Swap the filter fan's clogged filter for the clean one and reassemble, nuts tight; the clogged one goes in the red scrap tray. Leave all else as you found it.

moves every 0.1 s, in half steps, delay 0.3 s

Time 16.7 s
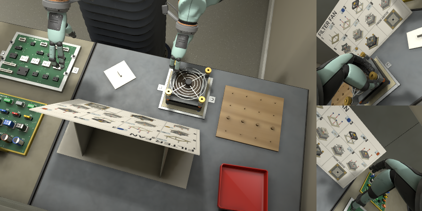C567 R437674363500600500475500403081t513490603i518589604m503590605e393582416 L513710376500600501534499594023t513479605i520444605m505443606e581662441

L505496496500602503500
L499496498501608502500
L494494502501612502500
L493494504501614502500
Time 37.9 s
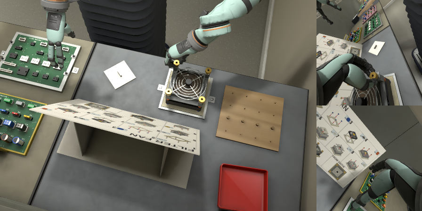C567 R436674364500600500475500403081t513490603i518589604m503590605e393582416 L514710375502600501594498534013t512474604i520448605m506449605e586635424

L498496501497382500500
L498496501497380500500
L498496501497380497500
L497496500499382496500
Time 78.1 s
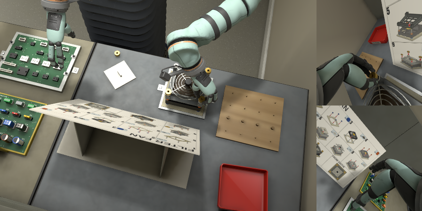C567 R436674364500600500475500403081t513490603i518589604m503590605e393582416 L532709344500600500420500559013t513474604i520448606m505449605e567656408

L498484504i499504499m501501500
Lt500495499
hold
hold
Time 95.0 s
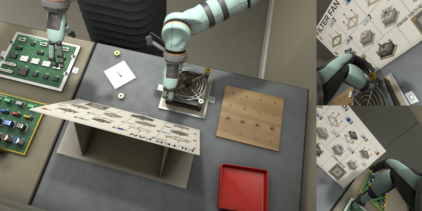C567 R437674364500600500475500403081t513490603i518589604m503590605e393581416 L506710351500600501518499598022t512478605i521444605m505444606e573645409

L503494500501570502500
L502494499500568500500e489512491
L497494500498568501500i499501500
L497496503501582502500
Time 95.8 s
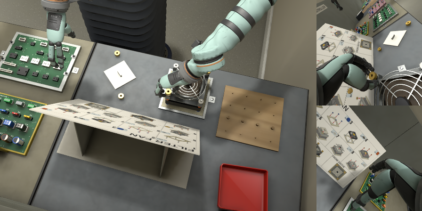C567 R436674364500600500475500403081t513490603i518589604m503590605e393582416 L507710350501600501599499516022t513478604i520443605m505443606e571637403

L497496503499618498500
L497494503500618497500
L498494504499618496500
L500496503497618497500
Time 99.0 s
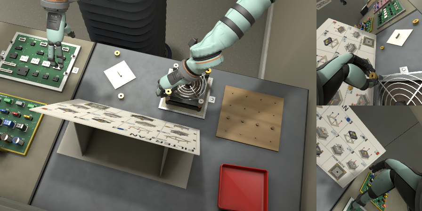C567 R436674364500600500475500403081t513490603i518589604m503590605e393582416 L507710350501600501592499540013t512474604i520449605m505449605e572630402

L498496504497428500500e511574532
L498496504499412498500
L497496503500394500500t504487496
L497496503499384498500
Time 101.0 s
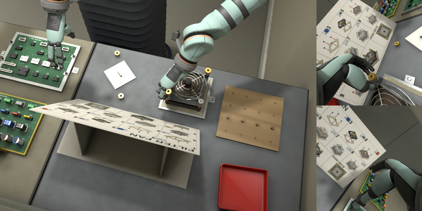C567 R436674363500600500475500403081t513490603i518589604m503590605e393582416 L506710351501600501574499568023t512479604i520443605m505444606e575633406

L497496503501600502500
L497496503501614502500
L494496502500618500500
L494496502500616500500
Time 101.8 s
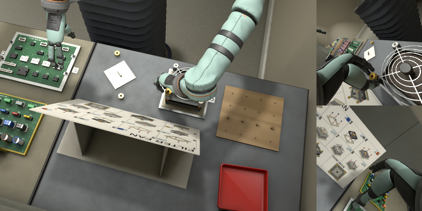C567 R436674363500600500475500403081t513490603i518589604m503590605e393581416 L506710350499600501577501436022t513478605i520443605m505444606e556644393

L498496501497618497500e447490477
L500496503497618497500t500494500i500506500m500506500
L500496503497618497500
L498496501499594498500t500494500i500506500m500506500
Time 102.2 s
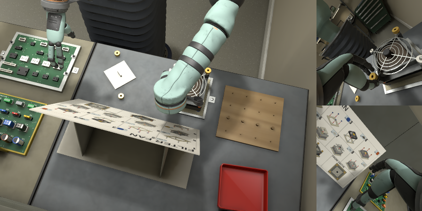C567 R436674363500600500475500403081t513490603i518589604m503590605e393581416 L506710350499600501499501400022t513478605i520443605m505444606e540644385

L498496504500548497500t499500499i500506499m500501499
Lt500493498i499503499m500503498
Lt500487496i498505498m500505497
Lt501484496i498505498m500506498
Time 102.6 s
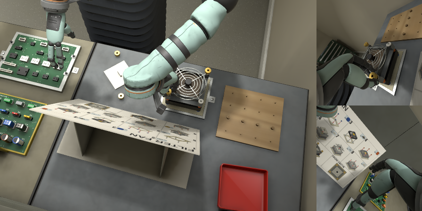C567 R436674363500600500475500403081t513490603i518589604m503590605e393581416 L506710350499600500425500434015t513475605i521448606m505448606e537644384

L498496501498476501500t500488496m500504498
L500496503498430501500m500505498
L500498503500396500500t501489497
L500496503500384500500t502487496
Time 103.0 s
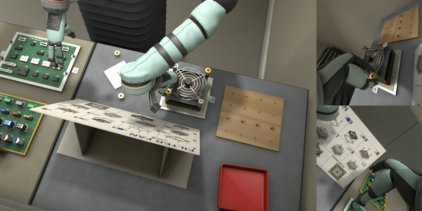C567 R436674363500600500475500403081t513490603i518589604m503590605e393581416 L506710350500600500421501438013t513474605i520448606m506449605e536644384

L500496503500382500500t502486496i499506498m499506498
L500496503500384500500t503484496i499507498m499507498
L498496504500384500500e566496526
L498496504498382501500t503485495
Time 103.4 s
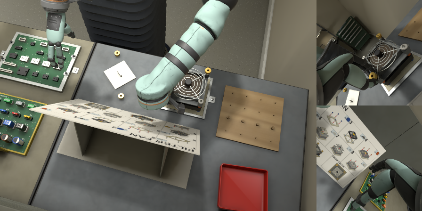C567 R436674363500600500475500403081t513490603i518589604m503590605e393581416 L506710350500600500478500402014t512474605i520449605m506449605e537642384

L500496503498384501500
L500498503500384500500
L498498504500382500500e579478554
L498496504498384501500
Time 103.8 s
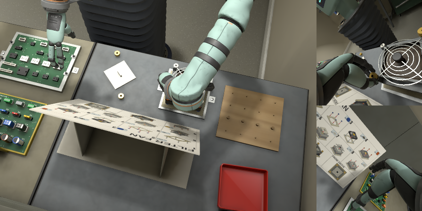C567 R436674363500600500475500403081t513490603i518589604m503590605e393581416 L506710350501600500563500422013t513474605i520449606m505449605e552642389

L500496506497394500500
L498498504497416500500
L498498504498432501500e511456504
L498496504498436501500
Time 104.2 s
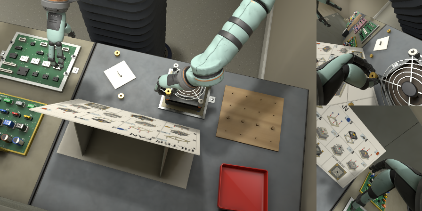C567 R436674364500600500475500403081t513490603i518589604m503590605e393581416 L506710350501600501600499500013t513474605i521448606m505449605e569637400

L497498505501436502500e508500509
L495498507501434502500e518546527
L497496505498430501500e516564531
L498496504497418500500
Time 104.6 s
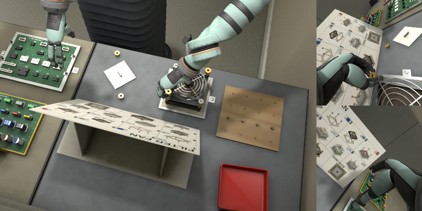C567 R436674364500600500475500403081t513490603i518589604m503590605e393581416 L507710350501600501583499555013t514474605i521448606m505449606e573627403

L500496503499400498500
L498496501499386498500
L498496501499382498500
L498496501499382498500t501492498i499504499m500504498
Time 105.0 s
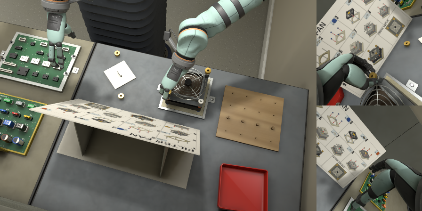C567 R437674363500600500475500403081t513490603i518589604m503590605e393582416 L506710350499600501543499590013t513474604i520449606m505448606e575638408

L500496503500382497500t500499500i500501500m500501500e415562464
L498496504500428497500t500501500i500499500m500499500
L497496503500520497500t500501500i500498500m500498500
L500496503502590499500t501501500i500497500m500498500
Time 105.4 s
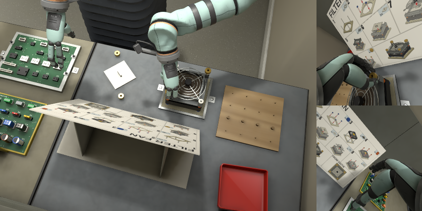C567 R436674364500600500475500403081t513490603i518589604m503590605e393582416 L506710350498600500448499585013t513474605i521449606m505449606e560657402

L501496504500616500500t500502500i500496500m500497500
L501496504500620500500t500503500i500496500m500496500
L500498506500620500500t500503499m500497500e551426520
L497496503500610500500t500501500
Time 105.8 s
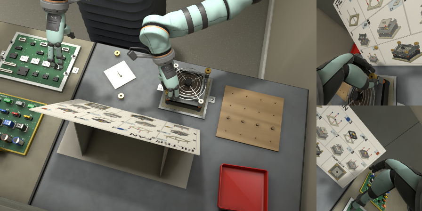C567 R436674363500600500475500403081t513490603i518589604m503590605e393581416 L506710350499600501459499591018t513476605i521447606m505446606e564654404

L497494500500592500500e511438491
L498496501501580502500m500500499
L501496502500574503500
L503494500498572501500
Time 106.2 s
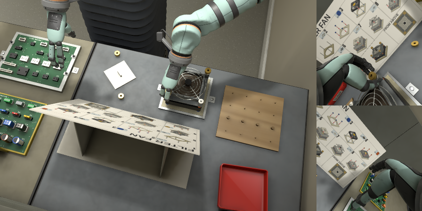C567 R437674364500600500475500403081t513490603i518589604m503590605e393582416 L506710351501600501543499590024t513479604i521443606m505443606e575639408

L500494500500570500500e488524492
L496494501501572502500
L497496503501590502500
L497496503500608500500
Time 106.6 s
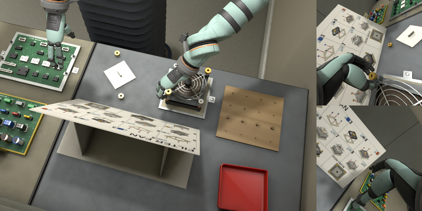C567 R436674363500600500475500403081t513490603i518589604m503590605e393581416 L507710350501600501586499552024t513479605i521443606m505443605e574630404

L497496503500616500500
L495496504500618500500
L495496504500618500500
L498496504499618498500
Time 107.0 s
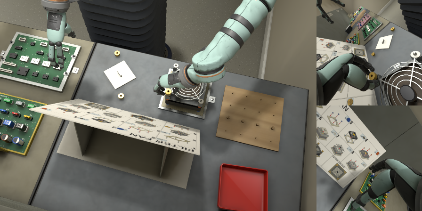C567 R436674364500600500475500403081t513490603i518589604m503590605e393581416 L507710350501600501599499487024t513479605i521443606m505443605e567640400

L500494503499618496500e410494455
L500496503499618496500
L498496501497618497500
L498496501497618497500t499496499i499504499m500502500e455494483
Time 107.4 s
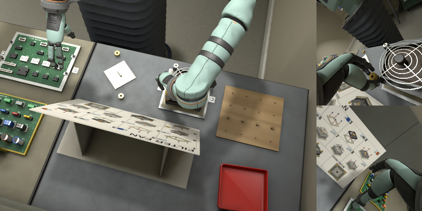C567 R436674363500600500475500403081t513490603i518589604m503590605e393581416 L506710350499600500552501415024t513479605i521443606m505443605e550644389

L500496503499618496500t499494499i499507499m500504500
L500496503499612496500t500494500
L498494501499572498500t500501500i500504500m500504500
L500494503499526498500i500499500m500504500
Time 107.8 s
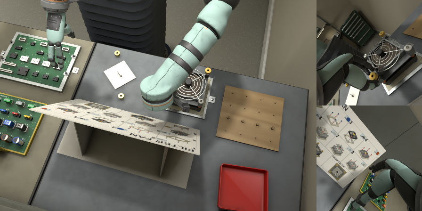C567 R436674363500600500475500403081t513490603i518589604m503590605e393581416 L506710350499600500466499406023t513478605i520444606m505443605e537643384

Lm500505500
Lm500505500
L497498503500494500500t500496499i500502499m500501499
L497498503500456500500t500492498i500504499m500502498
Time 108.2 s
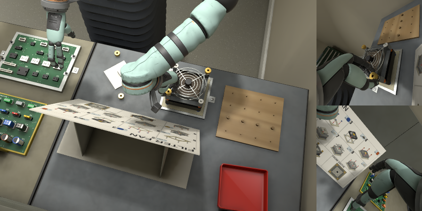C567 R436674364500600500475500403081t513490603i518589604m503590605e393581416 L506710350500600500422500438017t513477605i520447606m505448605e537643384

L498498501499410498500t500491498i500505499
L498498501499388498500t501491498i499504499m500503498
L500496503500382500500t502491498i499505499m500504498
L500496503498382501500t503490497m500505498
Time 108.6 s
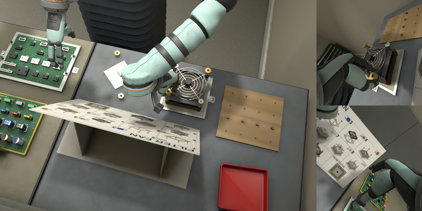C567 R436674364500600500475500403081t513490603i518589604m503590605e393581416 L506710351500600500431500427015t513476604i520448605m505449605e536643384

L500496503498384501500t503488497i499506498m500505498
L501496504500384500500
L501496504500384500500
L500496503498384501500
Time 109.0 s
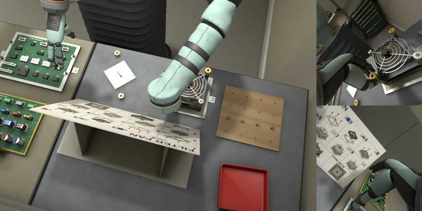C567 R436674363500600500475500403081t513490603i518589604m503590605e393581416 L506710350501600500512500401013t512474604i520448605m505449604e541642385

L500496503498384501500t504488496e585486554
L501496504498382501500
L500496506498384501500e564460545
L500496506498404501500
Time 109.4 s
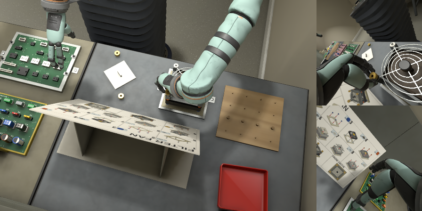C567 R436674363500600500475500403081t513490603i518589604m503590605e393581416 L506710350502600501585499447013t512474604i520449605m505449604e559642394

L498496504498424501500
L497496505497434500500t503489497i498508498
L496496508498436501500
L495498507500434503500e513520518
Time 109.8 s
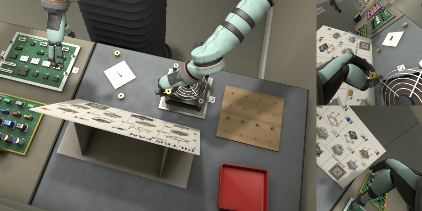C567 R436674364500600500475500403081t513490603i518589604m503590605e393582416 L507710350501600501596499527013t512474604i521448605m505449604e572634403

L495498507500432500500e514560530
L497496505499426498500e505568525
L498496504499408498500
L497496503498390501500
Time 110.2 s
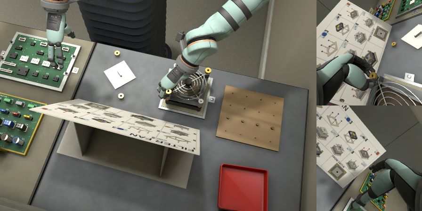C567 R436674363500600500475500403081t513490603i518589604m503590605e393581416 L506710350500600501571499570013t512474604i520449605m505450604e575631405

L497496503497382500500
L497496503499382498500t503491497i499505498m500503499
L497496503500382497500t501497499i500502499m500501499
L497496503500398497500t500501500i500499500m500499500e422552469
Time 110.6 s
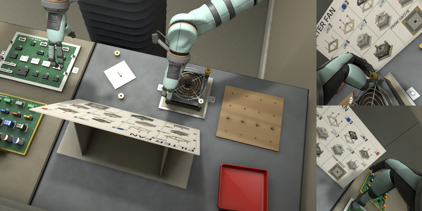C567 R436674364500600500475500403081t513490603i518589604m503590605e393581416 L507710350499600501510499599013t512474604i520449605m505449604e573645408

L495496504500482497500i500498500m500498500
L497496503500570497500t501501500i500497500m500498500
L501496504500610500500t501502500i500497500m500498500
L500496506500618500500
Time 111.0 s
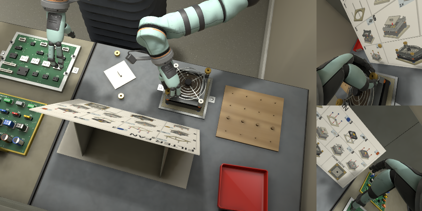C567 R436674363500600500475500403081t513490603i518589604m503590605e393582416 L507710350498600500432499573015t511476604i520448605m505449604e557659402

L498496504500620500500e558426522
L498498504500616500500i500498500m500498500
L498496501500602500500t500499500e520430496
L498494501501586502500
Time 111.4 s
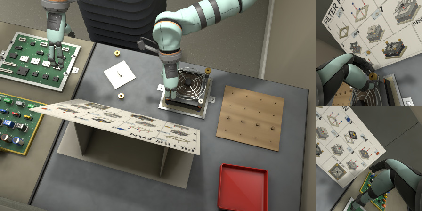C567 R436674364500600500475500403081t513490603i518589604m503590605e393581416 L506710350499600501493499600020t512478604i520445605m505446605e570650407

L498494501501578502500
L500496500500572500500t500501500
L502494499500570500500t500501500e488510489
L498494501501572502500
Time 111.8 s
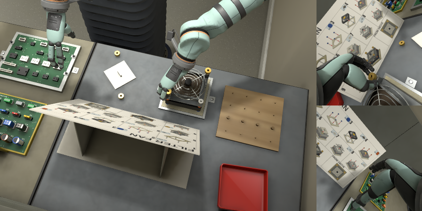C567 R436674363500600500475500403081t513490603i518589604m503590605e393582416 L506710351501600501565499576022t512478604i520443605m505444605e575635407

L498496504501584502500
L497496503501602502500
L495496504501614502500
L494496502498618501500
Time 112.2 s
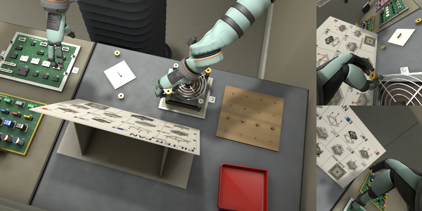C567 R436674364500600500475500403081t513490603i518589604m503590605e393581416 L507710350501600501595499531022t512478604i520443605m505444605e573634404

L497496503499618498500
L498496504500618497500
L498496504500618497500
L500496503499618498500
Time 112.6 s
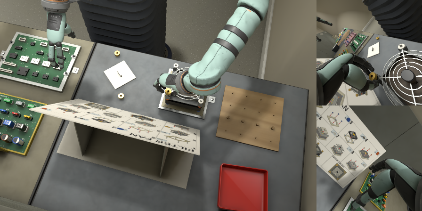C567 R436674363500600500475500403081t513490603i518589604m503590605e393581416 L506710350499600500587501451022t512478604i520443605m505444605e560643395

L500494503497618497500
L498496501497618497500e449488480
L498496501497618497500t500496500i500504500m500504500
L500496503497616497500
